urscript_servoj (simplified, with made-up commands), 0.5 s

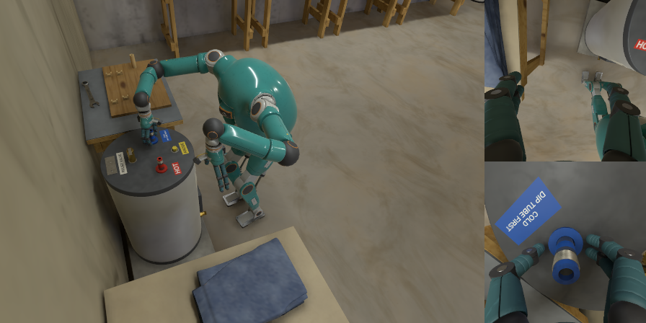R joints 96 52 -60 96 85 -94 18, 523 -112 820, -3 5 -100, 69 72 1, 63, tips 0 -41 145, 12 39 146, -12 40 147. L joints 67 98 -10 102 -74 115 -59, 423 428 1027, -1 -1 -100, 1 -100 1, 126, tips 0 75 145, 12 -74 147, -12 -74 147. Torso joints 378. Base. Camera 780 1202 2001, -36 -58 -73, -87 50 3
right: servoj([1.6763, 0.9046, -1.0481, 1.6827, 1.4853, -1.6356, 0.3131])
right: rq_move(127)
right: set_thumb([0.000, -0.041, 0.145])
right: set_index([0.012, 0.039, 0.146])
right: set_middle([-0.012, 0.040, 0.147])
left: servoj([1.1685, 1.7188, -0.1690, 1.7738, -1.2935, 2.0122, -1.0245])
left: rq_move(0)
left: set_thumb([0.000, 0.075, 0.145])
left: set_index([0.012, -0.074, 0.147])
left: set_middle([-0.012, -0.074, 0.147])
set_torso([0.378])
set_base([0.000, 0.000, 0.0000])

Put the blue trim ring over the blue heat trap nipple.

right: servoj([1.7663, 0.9234, -0.9891, 1.6829, 1.5718, -1.7382, 0.3317])
right: rq_move(123)
right: set_thumb([0.000, -0.043, 0.145])
right: set_index([0.012, 0.042, 0.146])
right: set_middle([-0.012, 0.042, 0.147])
